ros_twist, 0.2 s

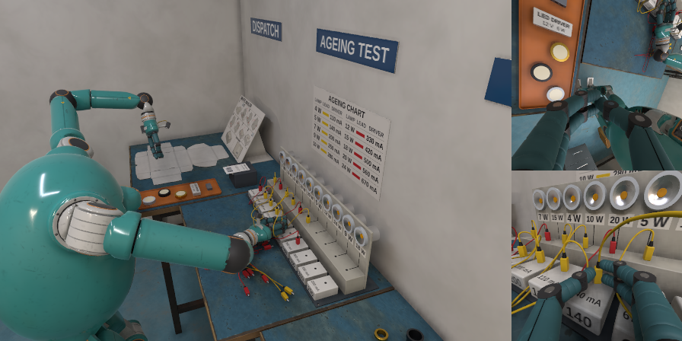R 660 -68 53, 97 22 -4, 23 -97 11, 5, tips 0 -10 145, 12 12 146, -12 13 147. L 360 395 229, -2 -51 -86, -3 -86 51, 0, tips 0 5 144, 12 -3 146, -12 -3 146. Base. Camera 36 -984 824, 44 78 -45, 86 -51 -3

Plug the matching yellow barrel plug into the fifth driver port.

right_twist: {linear: {x: 0.002, y: -0.004, z: 0.007}, angular: {x: 0.00, y: 0.00, z: 0.00}}
right_gripper: {position: 0.000}
right_thumb: {thumb_x: 0.000, thumb_y: 0.000, thumb_z: 0.000}
right_index: {index_x: 0.000, index_y: 0.000, index_z: 0.000}
right_middle: {middle_x: 0.000, middle_y: 0.000, middle_z: 0.000}
left_twist: {linear: {x: 0.000, y: 0.000, z: 0.000}, angular: {x: 0.00, y: 0.00, z: 0.00}}
left_gripper: {position: 0.000}
left_thumb: {thumb_x: 0.000, thumb_y: 0.000, thumb_z: 0.000}
left_index: {index_x: 0.000, index_y: 0.000, index_z: 0.000}
left_middle: {middle_x: 0.000, middle_y: 0.000, middle_z: 0.000}
cmd_vel: {linear: {x: 0.000, y: 0.000}, angular: {z: 0.00}}
